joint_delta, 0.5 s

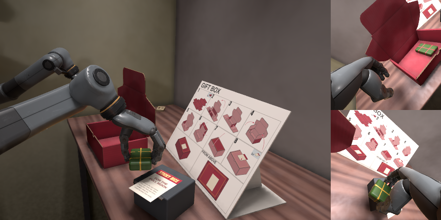R joints 32 61 -33 105 34 -78 65, 639 -338 130, 2 -2 -100, 91 -41 3, 51, tips 17 11 124, 26 79 125, 6 79 124, -15 78 121. L joints 31 28 -18 106 30 -87 19, 629 171 144, 0 0 -100, -96 27 0, 32, tips 17 -23 123, 26 -70 125, 6 -71 124, -15 -71 121. Torso joints 610. Base. Camera 402 -856 429, 49 82 -29, 86 -51 2

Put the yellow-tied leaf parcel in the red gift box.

R576386421505452454511485t500510500i499494499m500498499r500498500 L500500500501500500500501t500499500i500499500m500500500r499500500 B500500500
